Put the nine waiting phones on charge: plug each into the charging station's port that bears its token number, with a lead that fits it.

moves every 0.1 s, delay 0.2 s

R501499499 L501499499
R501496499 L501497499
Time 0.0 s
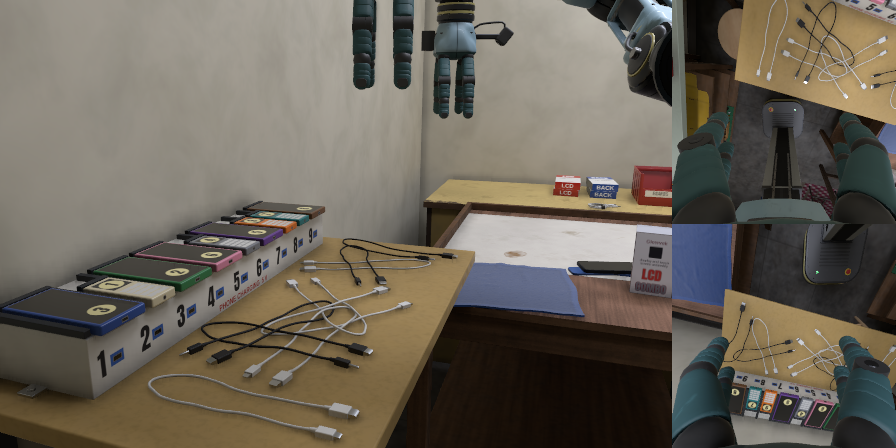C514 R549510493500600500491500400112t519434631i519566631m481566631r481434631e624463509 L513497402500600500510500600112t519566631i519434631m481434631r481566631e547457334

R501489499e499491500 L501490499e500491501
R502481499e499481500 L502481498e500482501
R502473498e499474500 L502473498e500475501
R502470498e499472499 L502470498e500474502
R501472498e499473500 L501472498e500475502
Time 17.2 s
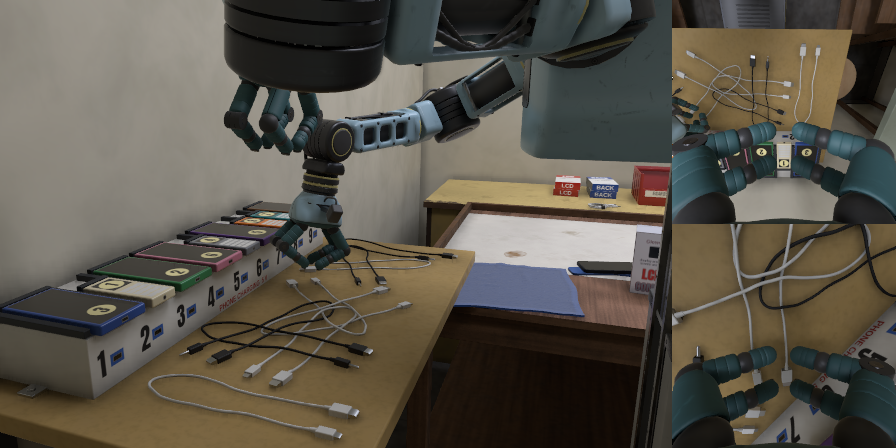C514 R488576479483598490409480463012t519486609i519514608m481514608r481486608e557514532 L485519409494600503464500407013t519514609i519486609m481486609r481514609e498487335

R501506500502500496500
R500514500504500491500
R498522501506500487500
R495525501506500486500
R492523503505500490500
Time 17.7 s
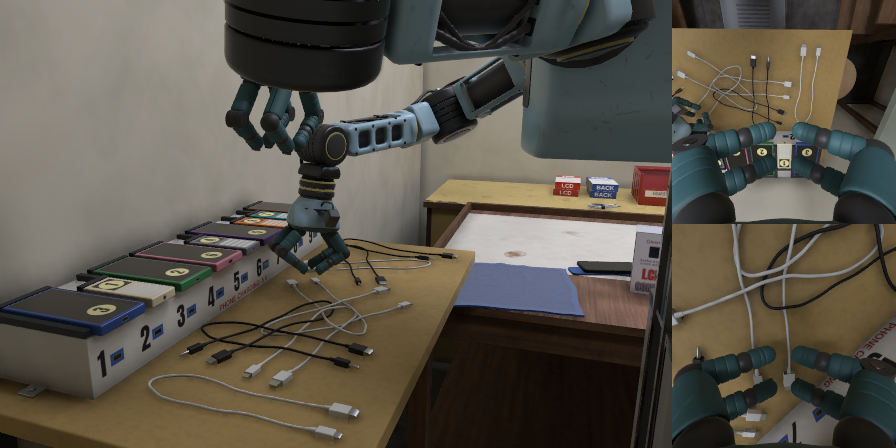C514 R488580479492599493408490463013t519485609i519514609m481514609r481486609e554515528 L485519409494600503464500407013t519514609i519486609m481486609r481515609e498487335

R491518504
R493512504
R497508502500500500500
hold
R500502500
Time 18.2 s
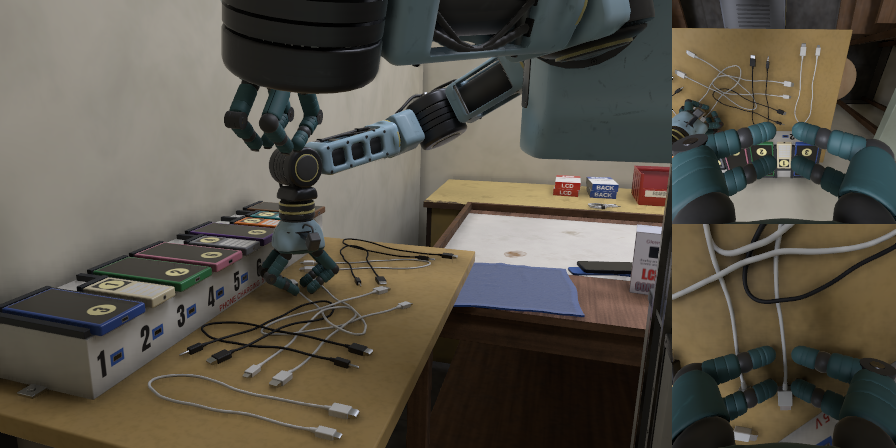C514 R485587480501600497407500462013t519485609i519514609m481514609r481486609e549516521 L485519409494600503464500407013t519514609i519486609m481486609r481515609e498487335

hold
Rt500505500i500495500m500496501r500504501
R501501501m500496501
Rt500505500i500495500m500496501r500504501
Rt500505500i500495500m500496501r500504501
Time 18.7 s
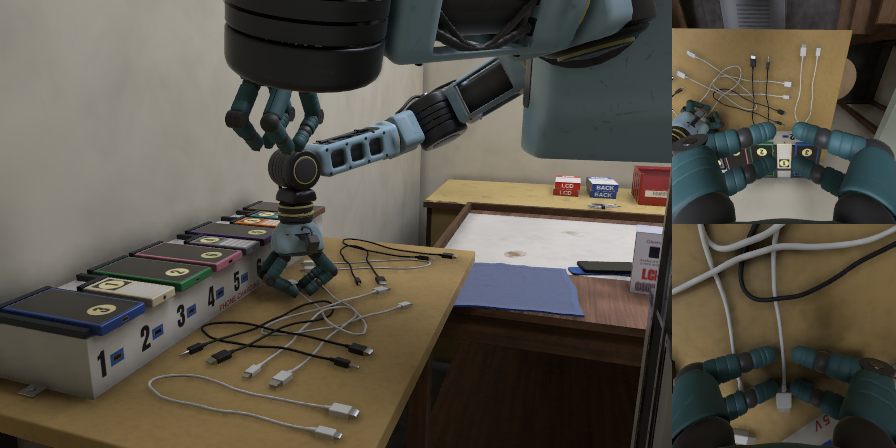C514 R485588480501600497407500462009t519488609i519513609m481513608r481487608e548517520 L485519409494600503464500407013t519514609i519486609m481486609r481515609e498487335

Rt500505500i500495500m500496501r500504501 L501499501
Rt500505500i500495500m500496501r500504501
Rt500505500i500495500m500500501r500500501
Rt500506499i500495499m500501500r500499500
Ri500494499
R501502500
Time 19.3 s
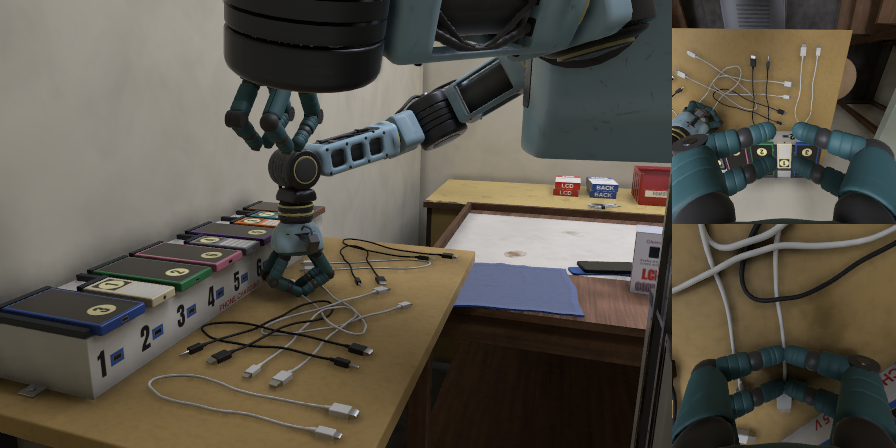C514 R485588480501600497407500462000t519495611i519507611m481508609r481492609e548516521 L485519409494600503464500407013t519514609i519486609m481486609r481515609e498487335

Rt500504497i500495496m500496498r500504498
Rt500505496i500493495m500494497r500506497
hold
Ri500494496m500497498r500503498
hold
R501503500
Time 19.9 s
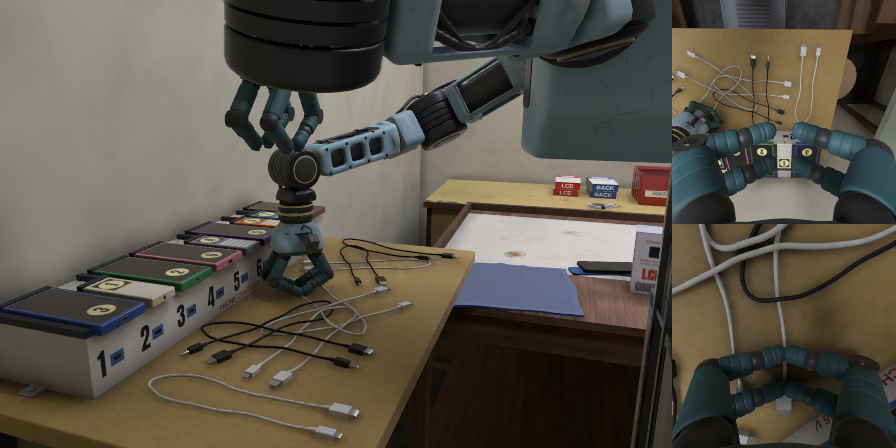C514 R485588480501600497407500462000t519496610i519507610m481506608r481494608e548517521 L485519409494600503464500407013t519514609i519486609m481486609r481515609e498487335

hold
Rt500504497
R501502500
R502500500
R503497500
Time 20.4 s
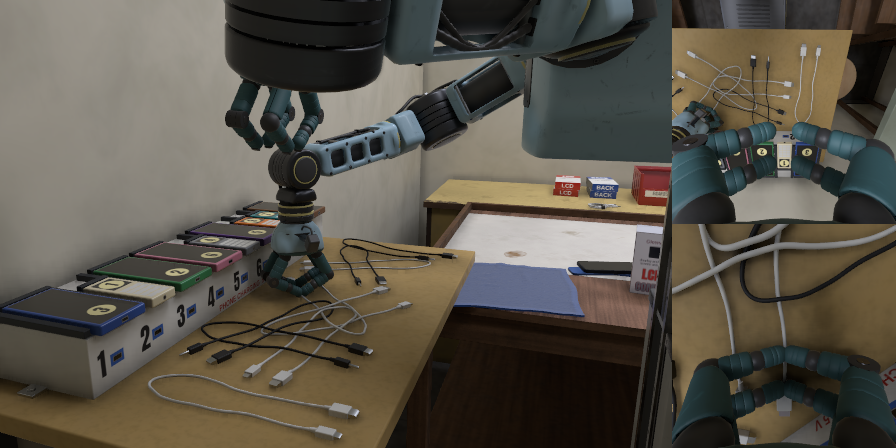C514 R485588480501600497407500462000t519496610i519507610m481506608r481494608e548517520 L485519409494600503464500407013t519514609i519486609m481486609r481515609e498487335

R507492498
R510487497
R512485497t500505496i500493495m500497498r500503498
R510487497
R507492498t500506496i500492494m500496497r500504497
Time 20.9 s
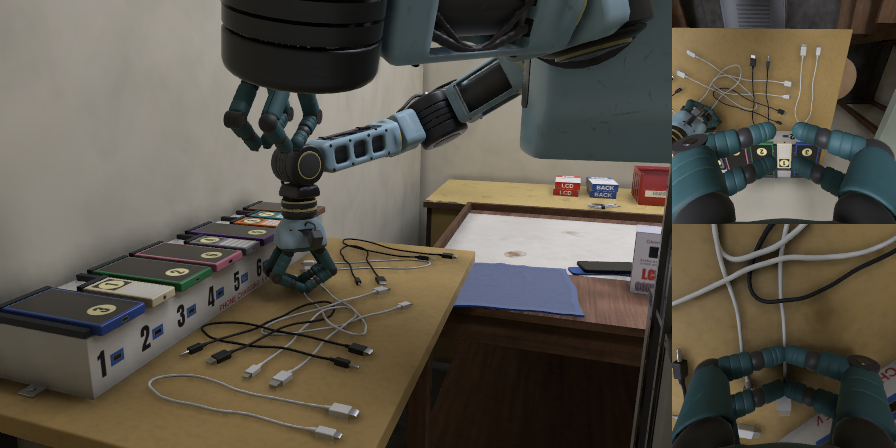C514 R487585480501600497407500462000t519496610i519507610m481506608r481494608e549516522 L485519409494600503464500407013t519514609i519486609m481486609r481515609e498487335

R503496500t500506496i500491494m500495497r500505497
Rm500495496r500505496
Rt500506495i500490493m500494496r500506496
Rt500507494i500490492m500494495r500506495
Ri500489492m500493495r500507495
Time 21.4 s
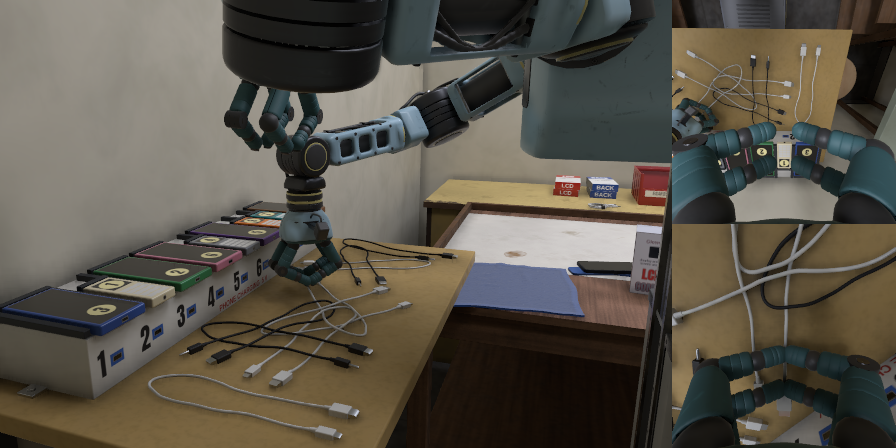C514 R488583479501600497407500462000t519496610i519507610m481506608r481494608e550516524 L485519409494600503464500407013t519514609i519486609m481486609r481515609e498487335

Ri500489491m500493494r500507494
R501499500500499500500t500508494i500488491m500492494r500508494
R500497498500496500500i500488490m500491493r500508493
R499495496500491499500i500487490r500509493
R497492491500482498500t500509493i500487489m500490492r500509492
R495490486499472497500i500486489r500510492
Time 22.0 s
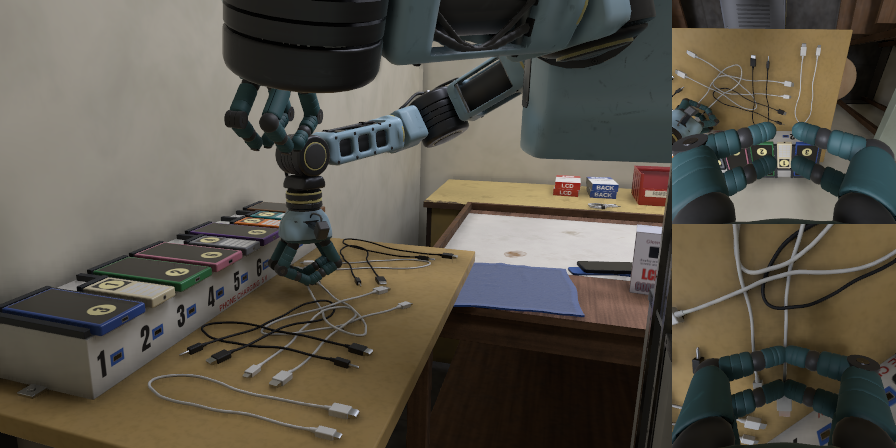C514 R488582479501600497408500460000t519496609i519506610m481506608r481494608e550515524 L485519409494600503464500407013t519514609i519486609m481486609r481515609e498487335

R493490482499463496500t500509492i500486488m500489491r500510491e480488482
R491492481500458496500i500485488r500511491
R488496483500459496500t500510492i500485487m500488490r500511490
R486500487501464497500t500510492i500484487r500512490
R486504492500474498500t500510491i500484486m500488489r500512489
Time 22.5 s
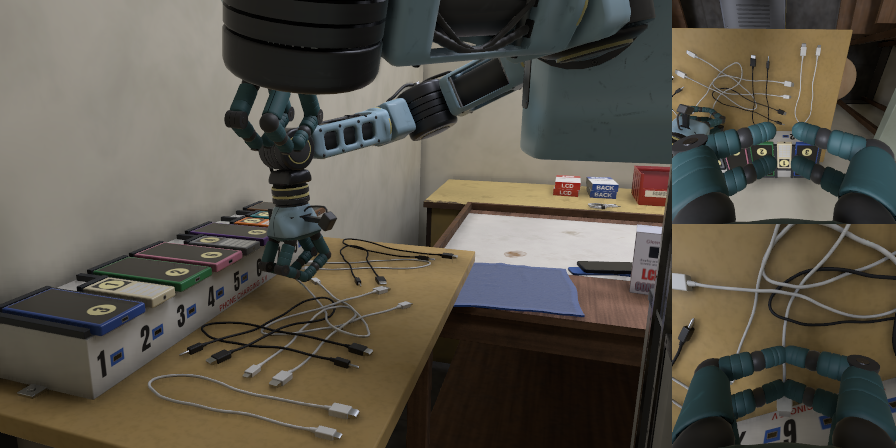C514 R485579472508600498437504423000t519496609i519506609m481506608r481494608e543512518 L485519409494600503464500407013t519514609i519486609m481486609r481515609e498487335

R486505498500484499500t500511490i500483485m500487488r500513488
R489504501500493500500
R492503503i500483484m500486487r500514487
Rt500512490i500482484
Ri500482483m500485486r500515486
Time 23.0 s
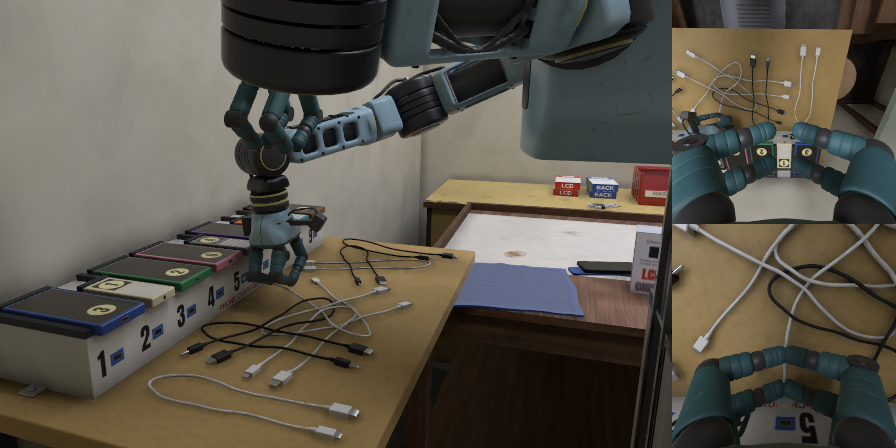C514 R478581470511599501464505407000t519497609i519506609m481505608r481494608e537510507 L485519409494600503464500407013t519514609i519486609m481486609r481515609e498487335

Rt500512489i500481482m500485485
Rr500516485
Rt500513488i500481481m500484484
Rr500516484
Ri500480480m500483483
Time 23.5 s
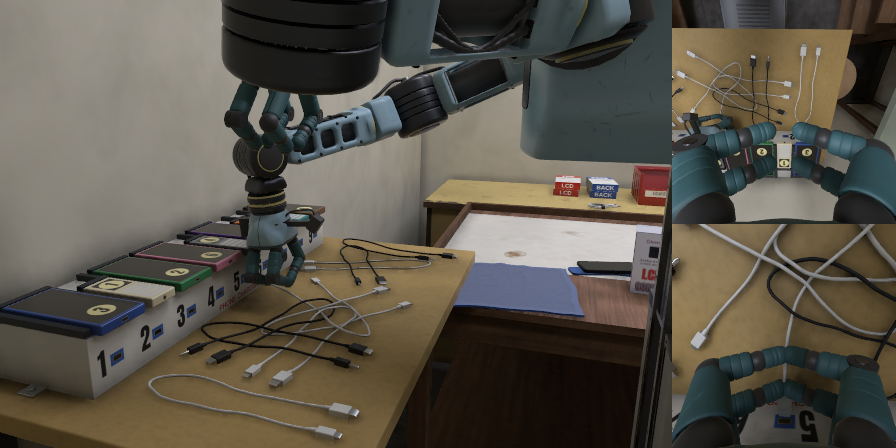C514 R478581470511599501463505407000t519497609i519506609m481505608r481495608e537510507 L485519409494600503464500407013t519514609i519486609m481486609r481515609e498487335

Rt500513487i500480479r500517482
Rr500517482
Rr500517483
R502499501
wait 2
R500498502501500499500
R499498502502500498500
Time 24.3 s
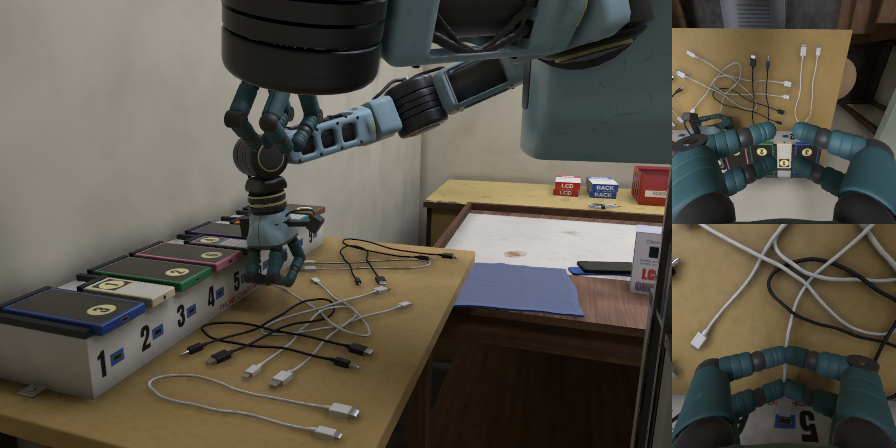C514 R478581470511599501463505407000t519497608i519506609m481505608r481495608e537510507 L485519409494600503464500407013t519514609i519486609m481486609r481515609e498487335

R497498502
R497498501502500499500
R497498502
R498499502
R499499501
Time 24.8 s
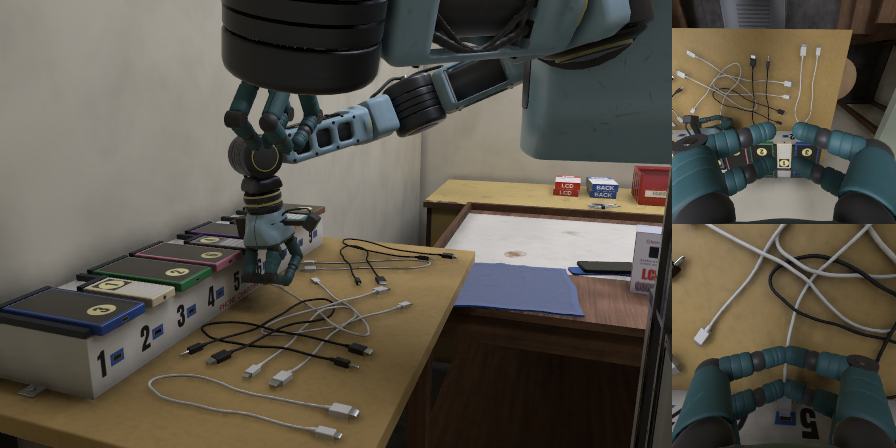C514 R477580471513599504463508407000t519497608i519506609m481505608r481495608e536509504 L485519409494600503464500407013t519514609i519486609m481486609r481515609e498487335

hold
R500499501
hold
hold
hold
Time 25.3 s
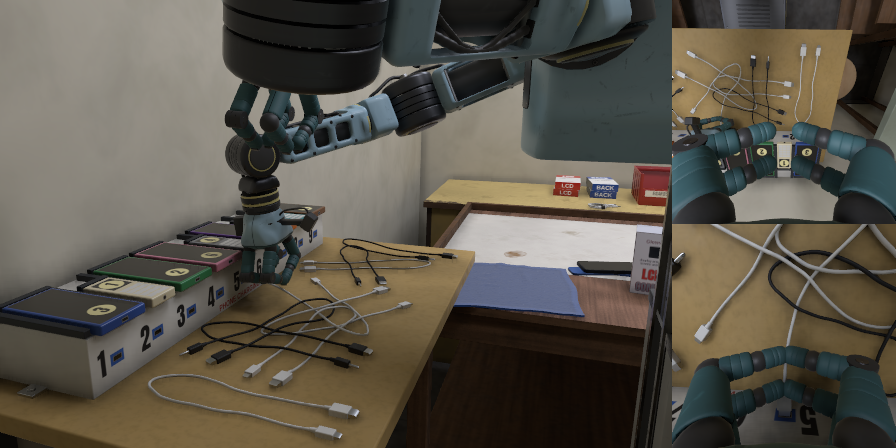C514 R476580471513599504463509407000t519497608i519506609m481505608r481495608e536509504 L485519409494600503464500407013t519514609i519486609m481486609r481515609e498487335

hold
hold
hold
hold
hold
hold
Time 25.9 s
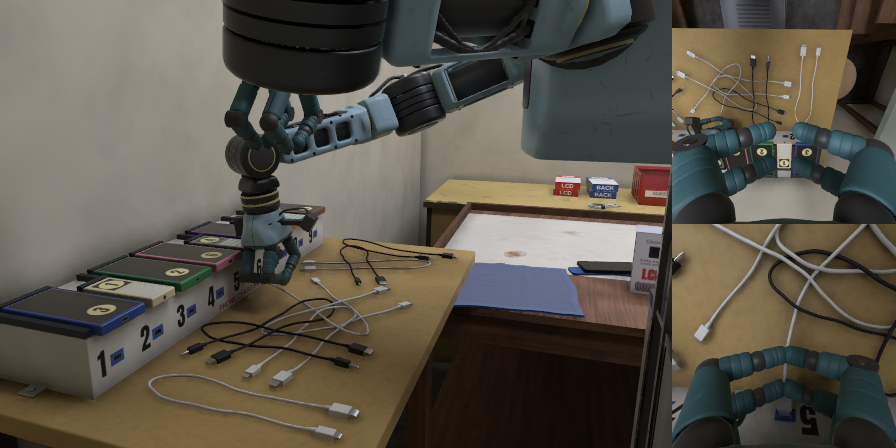C514 R476580471513599504463509407000t519497608i519506609m481505608r481495608e536509504 L485519409494600503464500407013t519514609i519486609m481486609r481515609e498487335

hold
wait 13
R500498501
R499497501501499501500
R497497502501499502500
R496497503
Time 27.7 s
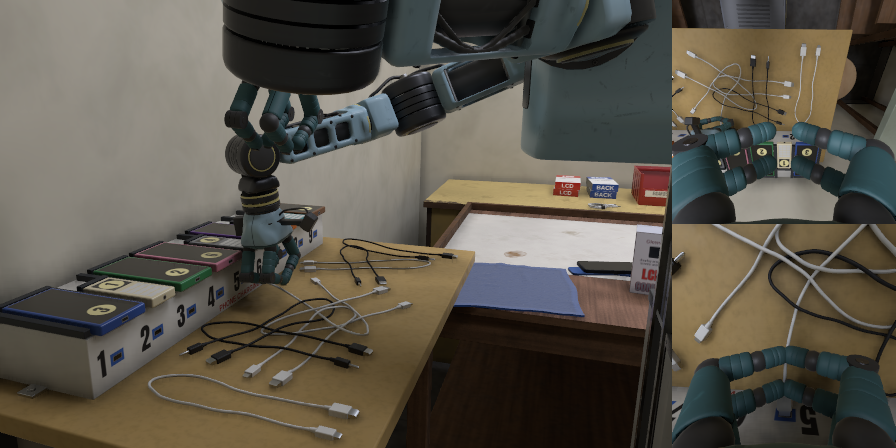C514 R476580471513599504463509407000t519497608i519506609m481505608r481495608e536509504 L485519409494600503464500407013t519514609i519486609m481486609r481515609e498487335

R494498503m500483482
R493498504r500517482
R492498504
R492498504
hold
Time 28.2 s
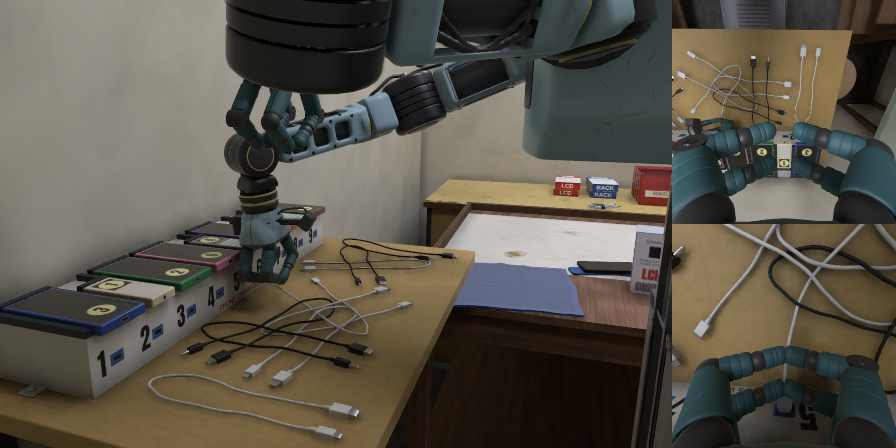C514 R475580471512599505464509407000t519497608i519506609m481506608r481495608e535508503 L485519409493600503464500407013t519514609i519486609m481486609r481515609e498487335

hold
hold
hold
hold
hold
hold
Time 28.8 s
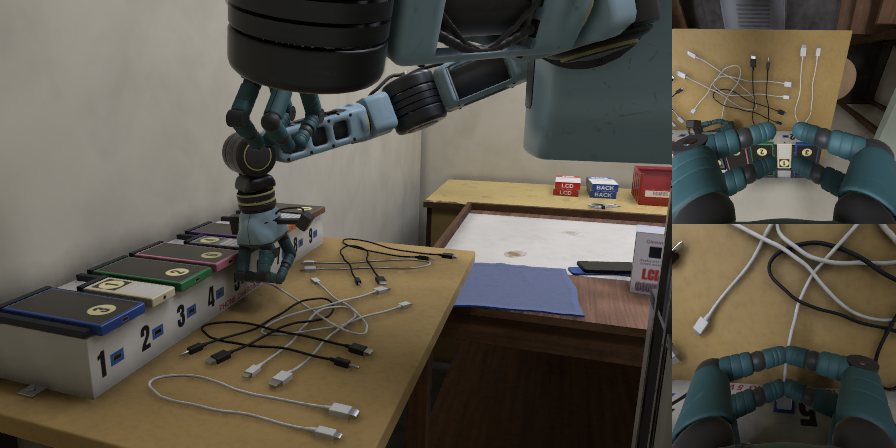C514 R474580471511599505464509407000t519497608i519506609m481505608r481494608e535508501 L485519409493600503464500407013t519514609i519486609m481486609r481515609e498487336

hold
hold
hold
hold
hold
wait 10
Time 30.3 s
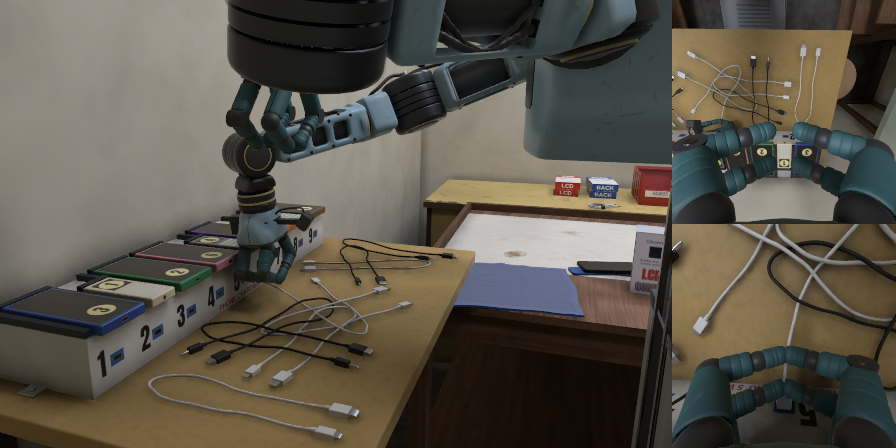C514 R474580471511599505464509407000t519497608i519506609m481505608r481494608e535508501 L485519409493600503464500407013t519514609i519486609m481486609r481515609e498487336

hold
hold
hold
hold
hold
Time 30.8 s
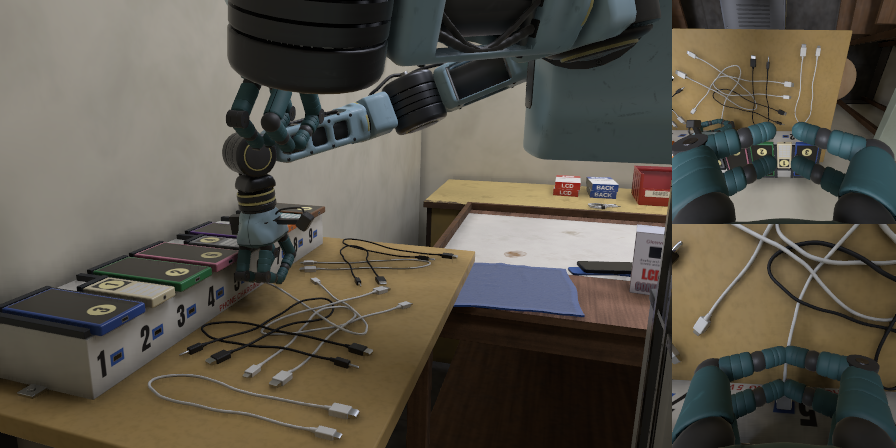C514 R474580471511599505464509407000t519497608i519506609m481505608r481494608e535508501 L485519409493600503464500407013t519514609i519486609m481486609r481515609e498487336

hold
hold
hold
hold
hold
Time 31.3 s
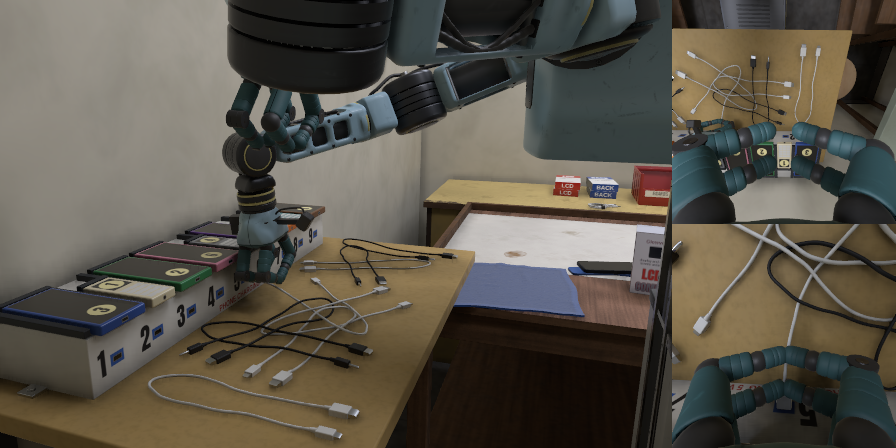C514 R474580471511599505464509407000t519497608i519506609m481505608r481494608e535508501 L485519409493600503464500407013t519514609i519486609m481486609r481515609e498487336

hold
hold
hold
hold
hold
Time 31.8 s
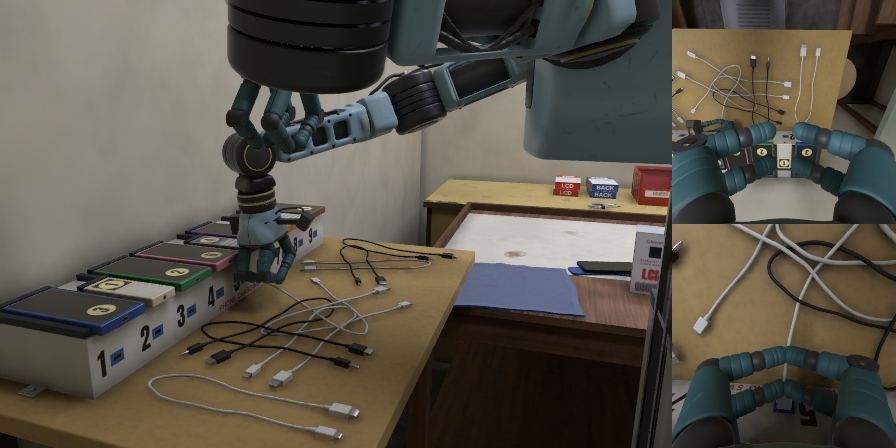C514 R474580471511599505464509407000t519497608i519506609m481505608r481494608e535508501 L485519409493600503464500407013t519514609i519486609m481486609r481515609e498487336

hold
hold
hold
hold
hold
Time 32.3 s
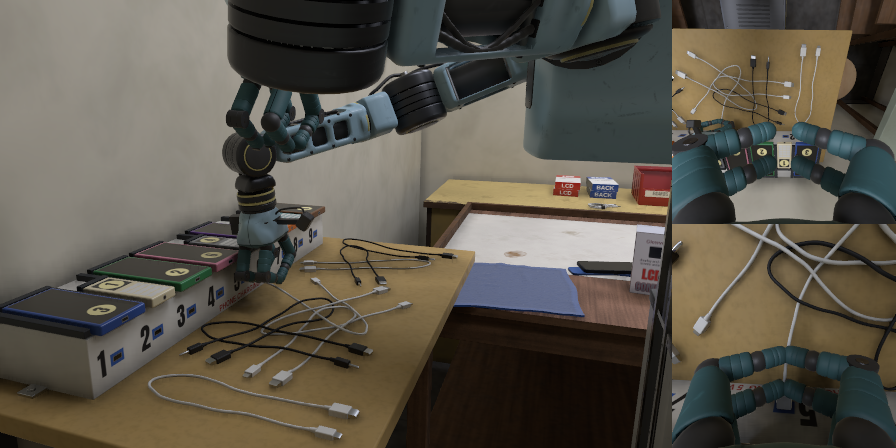C514 R474580471511599505464509407000t519497608i519506609m481505608r481494608e535508501 L485519409493600503464500407013t519514609i519486609m481486609r481515609e498487336

hold
hold
R497498503t500512489i500481481m500484483r500516483
R499498502t500503494i500490489m500492491r500508491
R500499501t500489499i500507497m500508498r500492498
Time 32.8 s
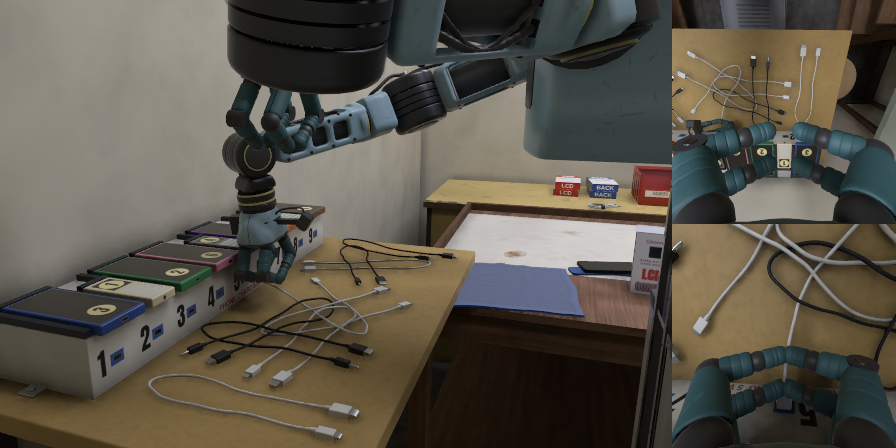C514 R474580471511599505464509407000t519497608i519506609m481505608r481494608e535508501 L485519409493600503464500407013t519514609i519486609m481486609r481515609e498487336

R502499501t500483501i500517500m500517501r500483501
R503499500t500485502m500519502r500481502
Rt500489501m500518502r500486502 L502498500
R504498499m500507501r500494501
R504496500500500501500m500501500 L503499500499499500500
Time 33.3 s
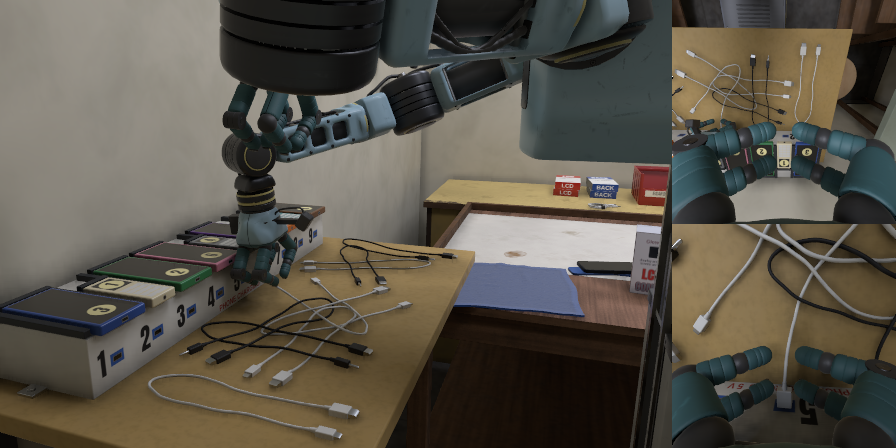C514 R474580472511599505464509407022t519481609i519519609m481520609r481480609e535508503 L484519409494600503464500407013t519514609i519486609m481486609r481515609e498487335

R505491500501500502500t500499500 L501504503499495500500
R506484499 L499512506499489500500
R510474498501500503500 L496526510500478499500
R516464498t500505500i500495500m500495500r500505500e503487524 L493540513500468498500
R524455503500500502500 L491551517500459497500
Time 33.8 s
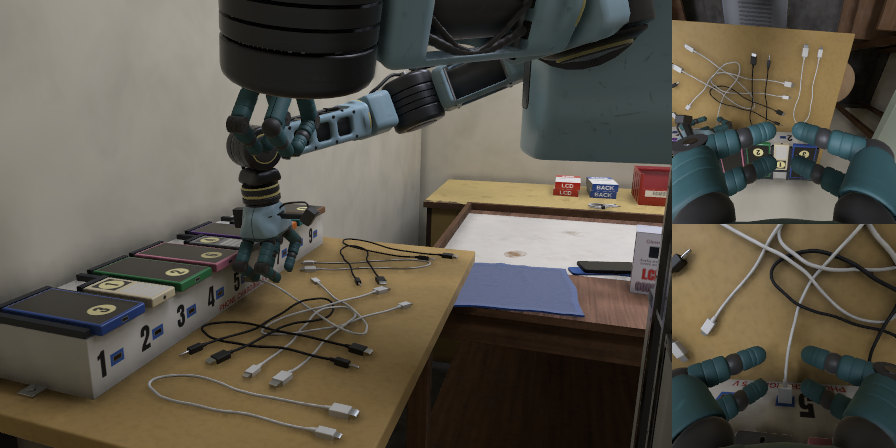C514 R476576471509599506464509407029t519477609i519523609m481524609r481476609e536508505 L484522410494600501472499404013t519514609i519486609m481486609r481515609e498488336

R530449511500500502500t500505500i500495500m500495500r500505500 L489556519501454496500
R536449522499500502500t500505500i500495500m500495500r500505500 L488559520501452497500
R540450531499500502500m500495500r500505500 L486560520502452497500
R542452537499500502500t500503499i500496498m500496498r500505498 L485560519502456498500
R543453539499500502500t500501500i500499500m500498500r500502500 L484558518502461499500e499523517
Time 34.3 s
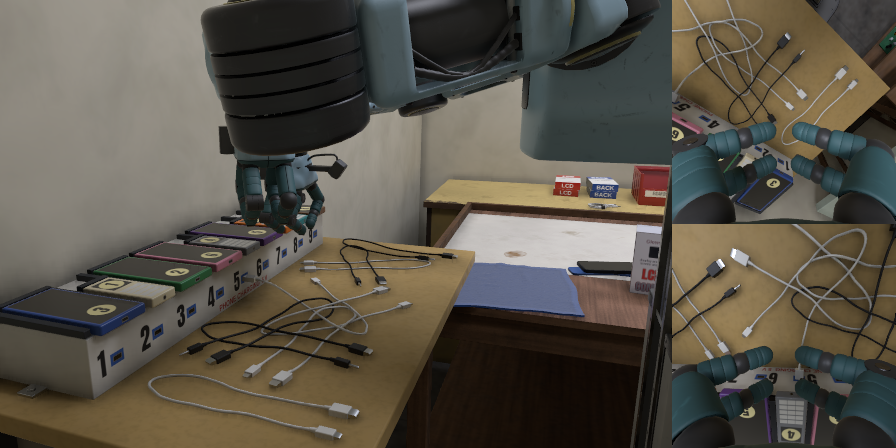C514 R486557475504600506464507407017t519484609i519516609m481517609r481483609e540502521 L479544417500600499533499406013t519515609i519486609m481486609r481515609e495497343

R543454539499499502500t500503499i500496498m500496498r500504498 L483555516502472500500e499520518
R543454539499499502500t500500501i500500501m500500501r500500501 L483551515502482500500
R543454539499500502500 L486543512
R542454539499500502500 L489532509
R541455538499500502500 L494519505501499502500
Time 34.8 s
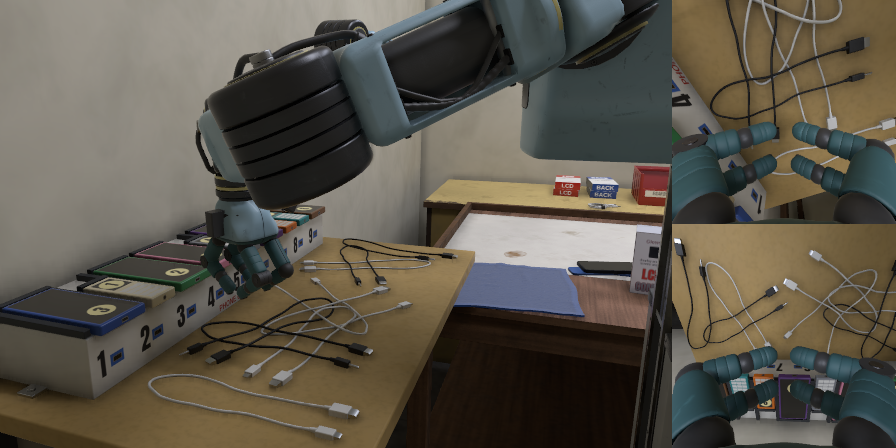C514 R504537491498600504464503407010t519487609i519513608m481514608r481487608e557495541 L472568425503600501572498431013t519515609i519486609m481486609r481515609e495506351

R539458535499500502500 L497509502
R532467528499500501500
R522476520
R512487511
hold
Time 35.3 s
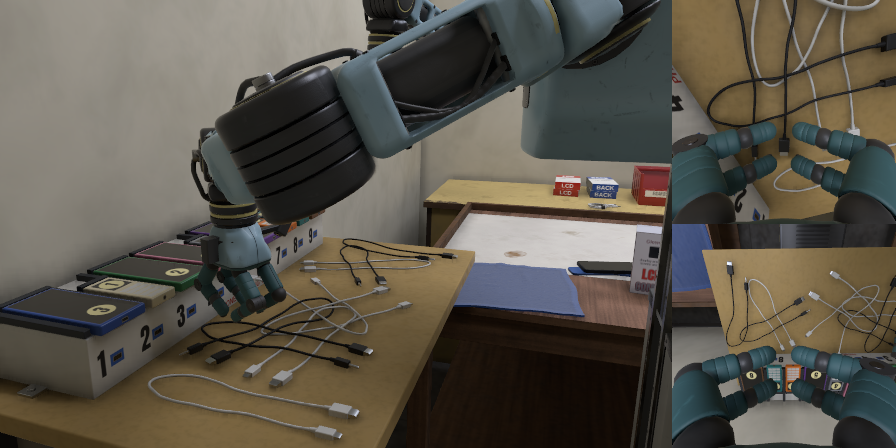C514 R521519505493600503464500407012t519486609i519514609m481515609r481486609e577487552 L470575427502600502573500432013t519515609i519486609m481486609r481515609e495510354

hold
hold
hold
hold
hold
R501499498
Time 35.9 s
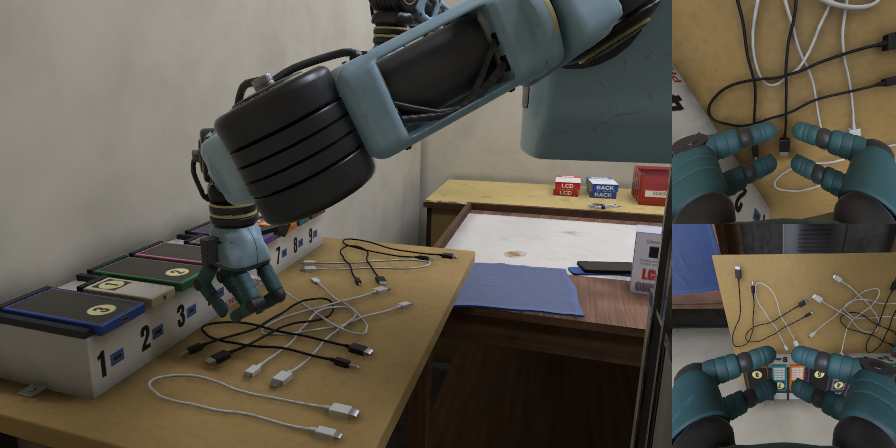C514 R522517507494600503464500407012t519486609i519514609m481515609r481486609e581486553 L470575427502600502573500432013t519515609i519486609m481486609r481515609e495510354

hold
hold
R501500499
L501499499
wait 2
L501505499501500499500
L501511498502501498500
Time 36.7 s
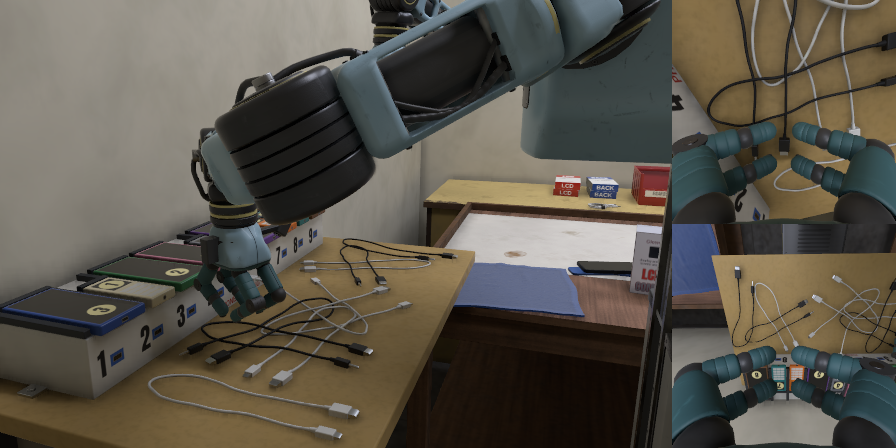C514 R522517507494600503464500407012t519486609i519514609m481515609r481486609e581486553 L470575427502600502573500432013t519515609i519486609m481486609r481515609e495510354

L501519498504501496500
L501524498505502496500
L501525498504501497500
L501522498503501498500
L501515499
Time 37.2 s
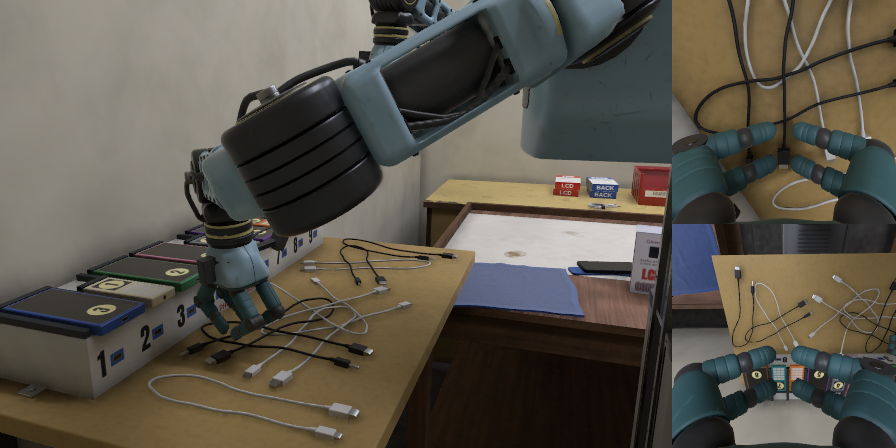C514 R522517507494600503464500407012t519486609i519514609m481515609r481486609e581486553 L470583426507600507572500431013t519515609i519486609m481486609r481515609e496513354

L501509499
L501504499
hold
hold
L501500500t500495500i500505500m500505500r500495500
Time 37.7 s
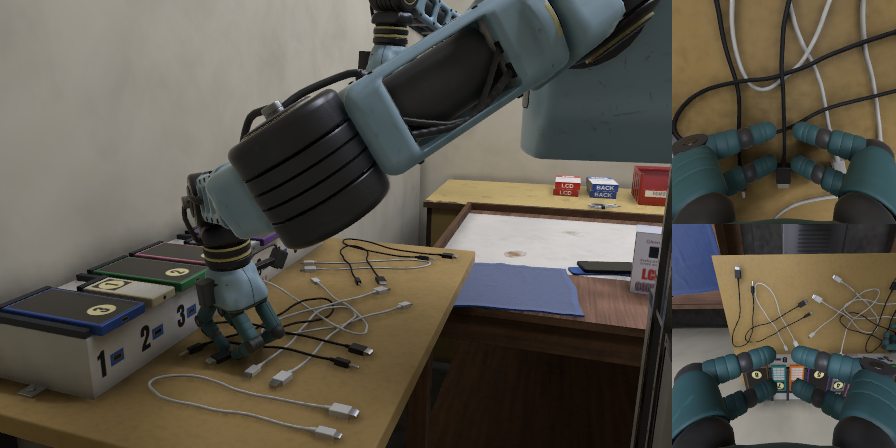C514 R522517507494600503464500407012t519486609i519514609m481515609r481486609e581486553 L470587426508599508572500430013t519515609i519486609m481486609r481514609e497514354

hold
Lt500495500i500505500
Lt500495500i500505500m500505500r500495500
Lt500495500i500505500m500505500r500495500
L501500499t500495500i500505500
Lt500495500i500505500m500499500r500501500
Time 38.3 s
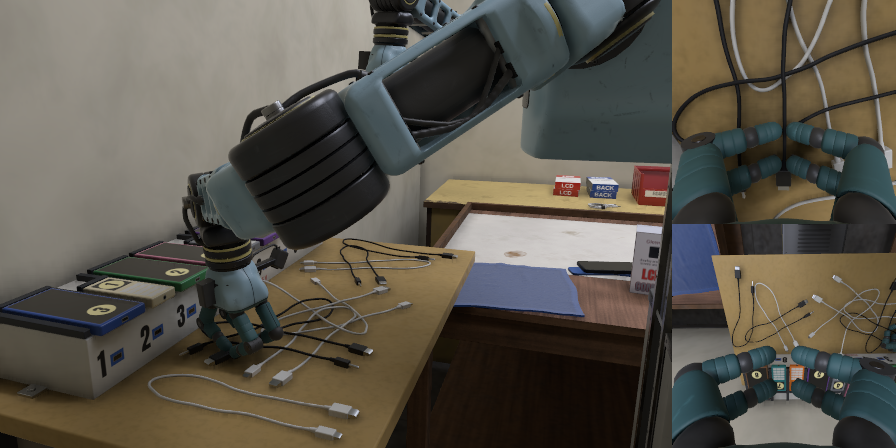C514 R522517507494600503464500407012t519486609i519514609m481515609r481486609e581486553 L470588426508599508572500431002t519509609i519491609m481491609r481510609e497514354

Lt500494499i500506499
hold
Lt500498498i500503498m500501500r500499500
Lt500493493i500511491m500509494r500491494
Lt500488488i500518483m500516487r500484487
Lt500485485i500522477m500520481r500481481
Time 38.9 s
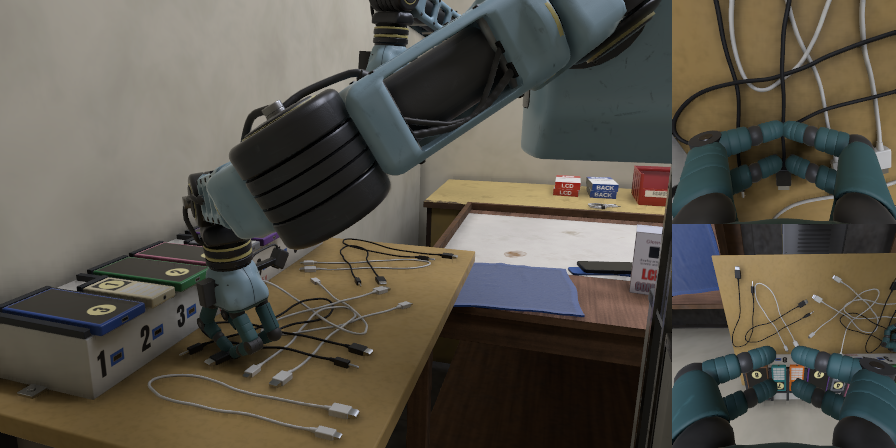C514 R522517507494600503464500407012t519486609i519514609m481515609r481486609e581486553 L470587426508599508572500430000t519505611i519493612m481491609r481509609e497514354

Lt500487488i500519481m500516486r500484486
R501499499 Lt500489490i500517485m500512490r500488490
Lt500490492i500514488m500510493r500490493
L501501500t500492494i500512491m500507495r500493495
Lt500494495i500509493m500504497r500496497
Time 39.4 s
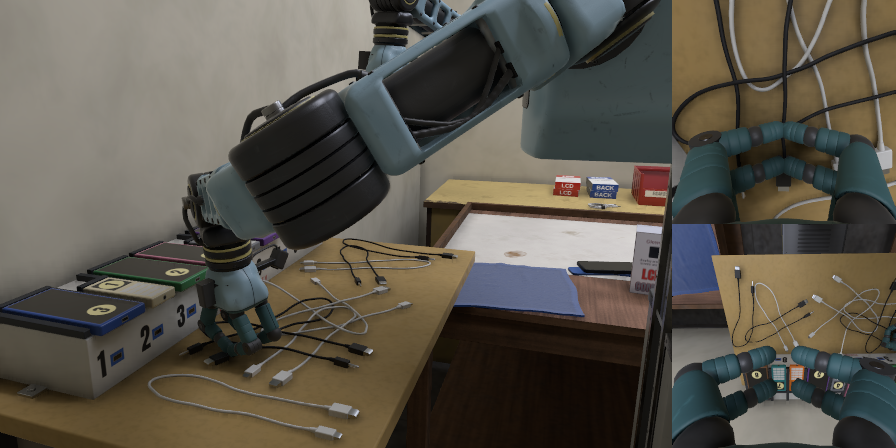C514 R522517507494600503464500407012t519486609i519514609m481515609r481486609e581486553 L470588426507599508572500431000t519505610i519494610m481494607r481506607e497514354

L501501500t500496497i500506496m500502499r500498499
L501498499
L501495499
L501488499
L501482500i500507495m500502498
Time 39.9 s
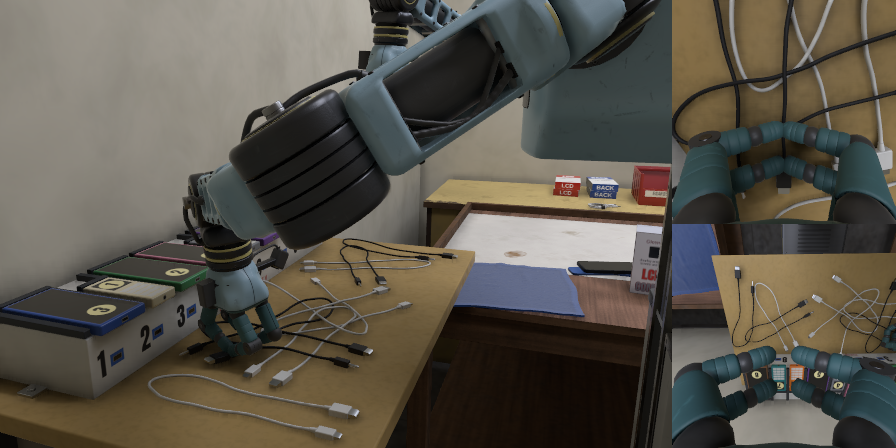C514 R522517507494600503464500407012t519486609i519514609m481515609r481486609e581486553 L470588426507599508572500431000t519505610i519493611m481494608r481506608e497514354

L501480500t500495497m500503498r500497498
L501482500t500494496i500508494m500503497r500496497
L500488499m500504497
Lt500494495i500509493r500495496
Lt500493495i500510492m500505496
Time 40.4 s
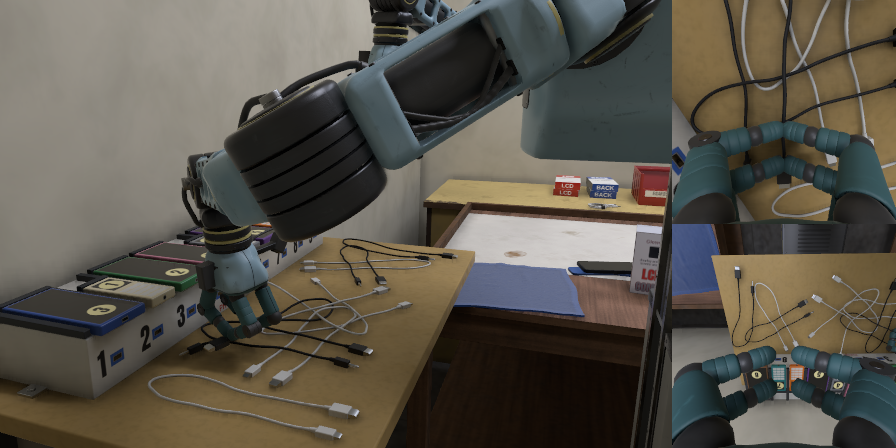C514 R522517507494600503464500407012t519486609i519514609m481515609r481486609e581486553 L470581426507599508572500431000t519505610i519493611m481494608r481506608e497512353

Lm500506496r500494496
Lt500493494i500511491m500506495r500494495
Lt500492494i500512491m500507495r500493495
Li500512490m500507494r500492494
Lt500492493m500508494
L502499501500501500500
L503498504499506500500
L504496509499513500500
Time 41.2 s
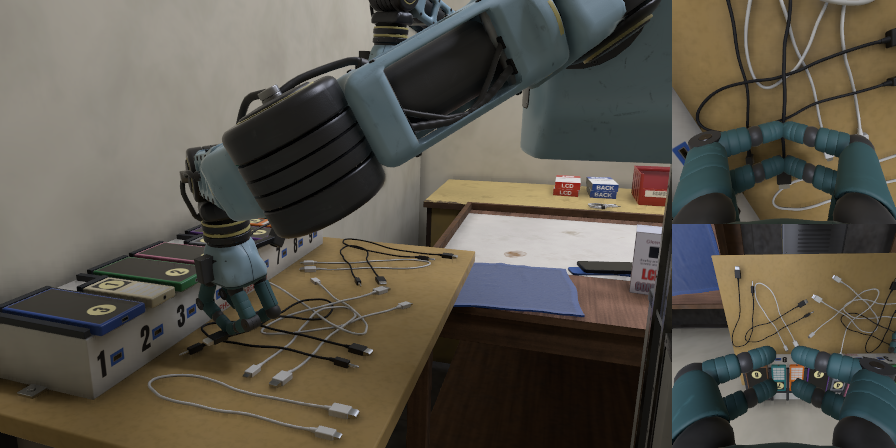C514 R522517507494600503464500407012t519486609i519514609m481515609r481486609e581486553 L470580426508599508572500431000t519505610i519493610m481494608r481506608e496512353

L506494518498524499500
L508491526498534499500e488496530
L510491531497541499500t500491493i500513489m500509493r500491493e487495538
L509491534497545500500t500490492i500515487m500511491r500489491e488494541
L509495534497547500500t500489490i500517485m500512489r500488489e490495544
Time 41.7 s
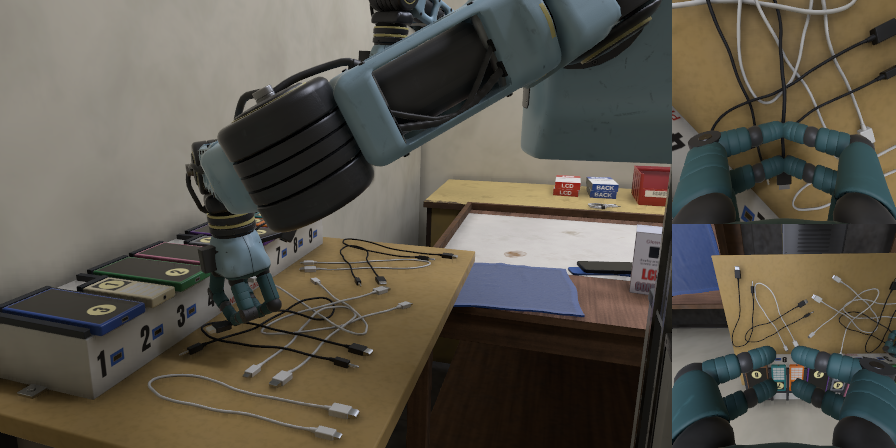C514 R522517507494600503464500407012t519486609i519514609m481515609r481486609e581486553 L472578431510599504553498415000t519505610i519493610m481494608r481506608e494512359

L508499534497547500500m500513489r500487489
L505503531497543500500t500488489i500518483m500513488r500487488
L501505528498537501500
L495506522499526501500m500514487r500486487
L491507515499516501500i500519482
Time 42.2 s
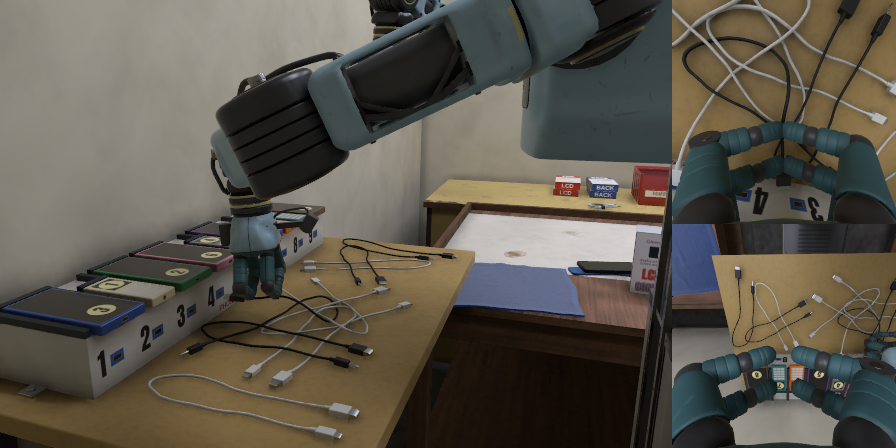C514 R522517507494600503464500407012t519486609i519514609m481515609r481486609e580486553 L475577446509599492488493401000t519505610i519493610m481494608r481506608e491510377

L490505508500508501500t500487488i500519481m500515486r500485486
L493503503
L496501500t500486487i500520480m500516485r500485485
Lt500488489i500517484m500513488r500487488
Lt500491492i500514488m500509492r500491492
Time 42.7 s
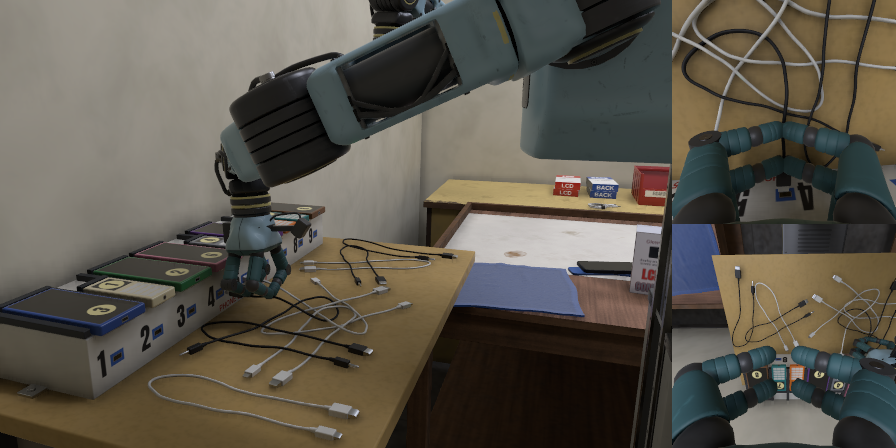C514 R522517507494600503464500407012t519486609i519514609m481515609r481486609e581486553 L472579452506599488463492408000t519505610i519494610m481494608r481505608e491509387

Lt500492494i500512491m500508494r500493494
Li500512490
hold
hold
L500500500500498499500
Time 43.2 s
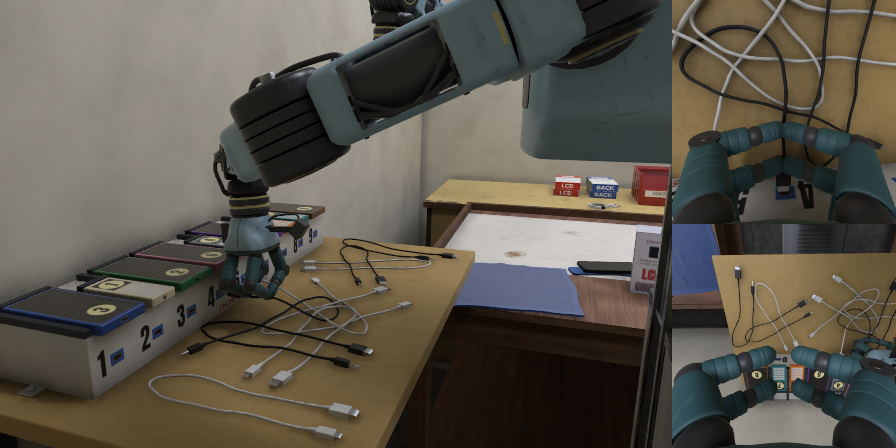C514 R522517507494600503464500407012t519486609i519514609m481515609r481486609e581486553 L471580453506599489463492408000t519505610i519493610m481494608r481506608e491509387

L498501500500497499500
L497501500500497498500
L497500500500498499500
L497499500
L497499500
